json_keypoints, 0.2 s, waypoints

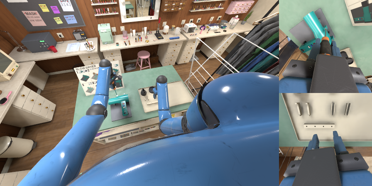R 441 -371 122, 0 0 -100, 0 -100 0, 42. L 638 -34 229, 0 1 -100, 62 -78 -1, 30. Base. Camera 95 -30 860, 50 -23 -83, -42 -91 0
{"right": {"points": [440.9, -370.4, 241.6, 440.9, -339.3, 121.5, 440.9, -401.8, 121.6]}, "left": {"points": [638.3, -34.6, 349.4, 653.8, -53.7, 229.2, 622.4, -14.2, 229.5]}, "base": [0.0, 0.0, 0.000]}

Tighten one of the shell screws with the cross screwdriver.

{"right": {"points": [440.7, -370.1, 241.8, 440.7, -339.0, 121.8, 440.8, -401.5, 121.8]}, "left": {"points": [634.5, -33.2, 349.6, 645.0, -33.1, 229.6, 624.6, -33.4, 229.5]}, "base": [-0.3, -0.3, 0.001]}
